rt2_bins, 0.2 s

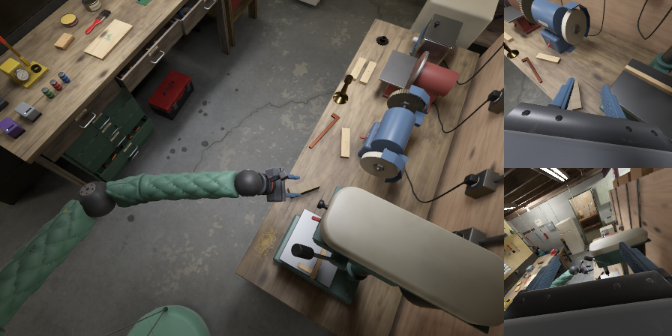R 340 -498 810, 100 -5 -7, -6 -99 -15, 110. L 926 -368 281, 46 -68 -57, -89 -41 -22, 50. Camera 569 -370 1204, 36 17 -92, 39 -92 -2

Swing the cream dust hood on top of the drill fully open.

0 128 128 128 128 128 128 0 113 129 163 130 117 112 139
